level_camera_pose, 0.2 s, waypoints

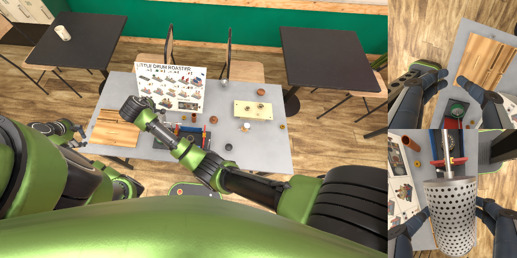R -201 712 361, 0 100 0, -11 0 -99, 73, tips 0 -45 145, 12 45 146, -12 45 147. L -526 724 265, 0 100 0, -9 0 100, 15, tips 0 17 145, 12 -16 147, -12 -16 147. Base. Camera 957, 0 91 41, 100 0 0
R450678340500600500489500401073t500500500i500500500m500500500 L368681316500600500491500600015t500500500i500500500m500500500 B500500500

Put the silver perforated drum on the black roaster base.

R449678340500600500489500401058t500527495i500477497m500477497 B499444499
